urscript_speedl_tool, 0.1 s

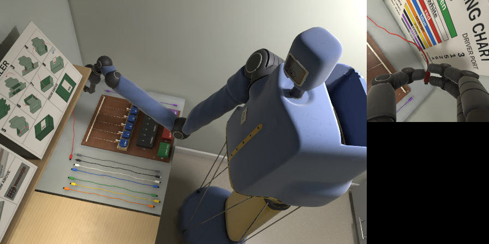R -418 1311 1068, -59 80 10, -59 -51 63, 5, tips 0 -16 158, 15 8 160, -15 13 160. Base. Camera 1557, 10 83 55, 99 -12 0

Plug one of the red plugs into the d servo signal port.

speedl(in_tool([0.079, 0.089, -0.144, -0.22, 0.23, 1.03]), a=5)
rq_move(255)
set_thumb([0.000, 0.000, 0.000])
set_index([0.000, 0.000, 0.000])
set_middle([0.000, 0.000, 0.000])
set_base([0.000, 0.000, 0.00])
